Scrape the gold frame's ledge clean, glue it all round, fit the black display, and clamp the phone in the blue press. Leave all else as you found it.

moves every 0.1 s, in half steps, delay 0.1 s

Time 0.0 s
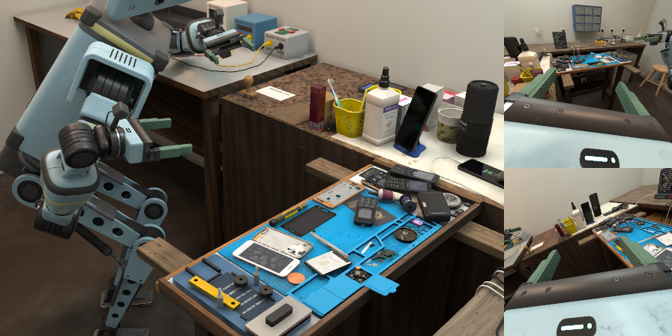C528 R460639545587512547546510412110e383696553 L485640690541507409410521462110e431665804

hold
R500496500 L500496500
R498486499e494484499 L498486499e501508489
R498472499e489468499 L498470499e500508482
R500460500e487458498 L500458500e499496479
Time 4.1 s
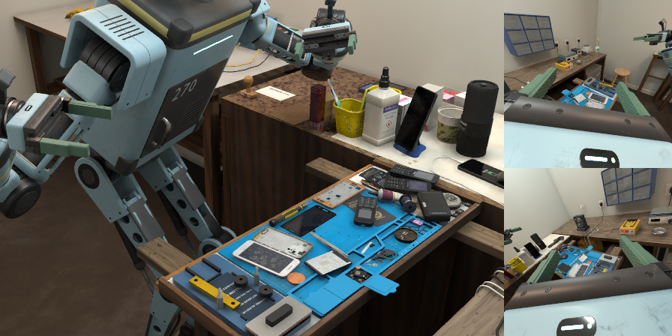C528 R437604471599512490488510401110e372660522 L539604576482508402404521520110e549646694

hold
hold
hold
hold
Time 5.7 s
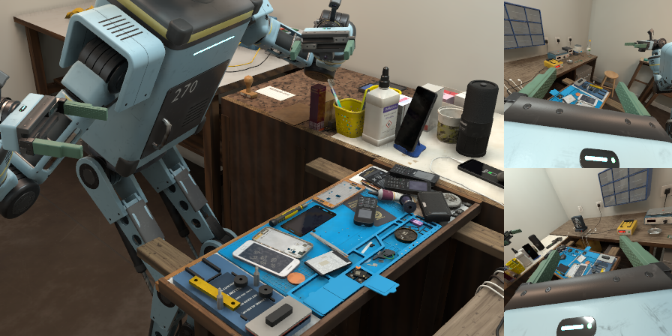C528 R436603471599511488487510401110e372660521 L536605576474506404404507527110e552646691

L480500513503510526500e496500513
L480500513504512529500e496498513
L480498514504512533500e493498514
L479496516505512536500e492498516
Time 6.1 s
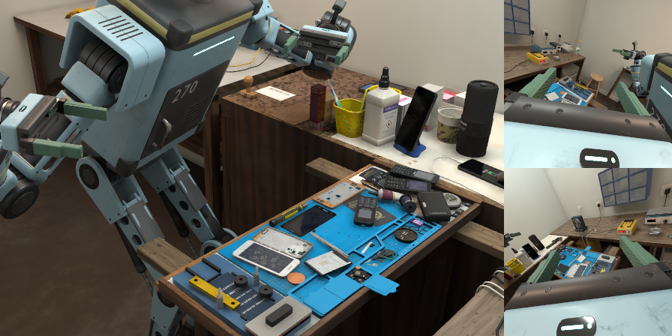C528 R436603471599511488487510401110e372660521 L531605579465502406407487534110e551646694

L480494519506514538500e492496516
L482492518507514541500e493496519
L485490517506514543500e493496519
L487486518506512547500e490496520
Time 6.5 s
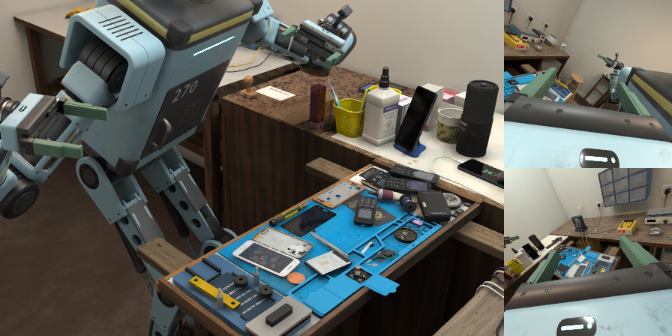C528 R436603471599511488487510401110e372660521 L527603583457495410419459542110e549645698

L493484519507512550500e489494522
L499482520508512553500e491492522
L507480517507510555500e492492521
L515476514509508555500e494490522
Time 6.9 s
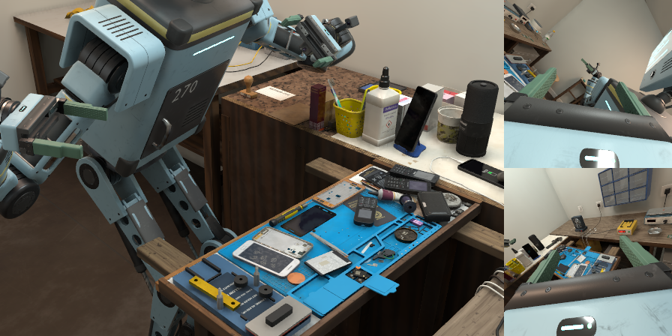C528 R436603471599511488487510401110e372660521 L526600587453482413444430544110e547644703

L528476511508504557500e495486520
L544476506507500559500e495484520
L560480500508494562500e497480519
L577484498509490563500e499476520
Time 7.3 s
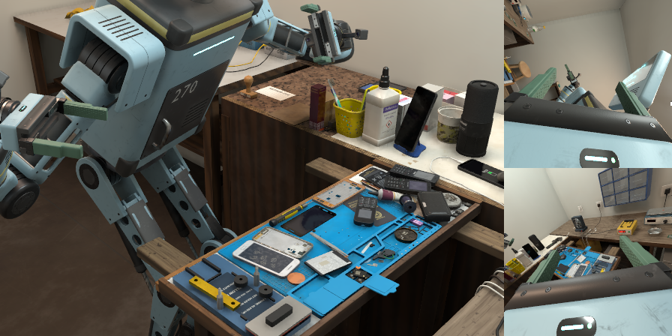C528 R435603471599511488487510401110e372660521 L534594589462469413480411540110e546641707

L597492497511482563500e500474518
L615498496513476564500e503470517
L632512498515468565500e505466518
L644524506516462563500
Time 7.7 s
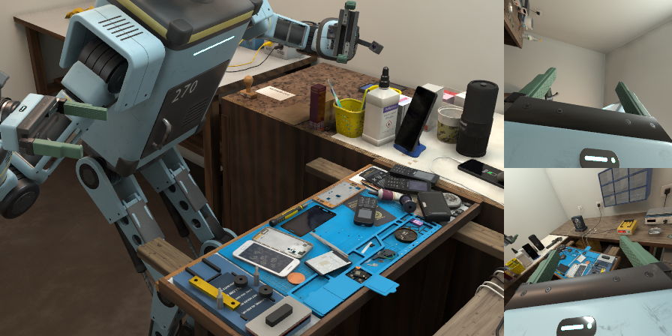C528 R436603471599511488487510401110e372660521 L556593588492466406519407532110e546635711

L652538517518458562500
L656548532521454562500e503458517
L652560550524452561500e500456518
L639570566526452562500e498458517
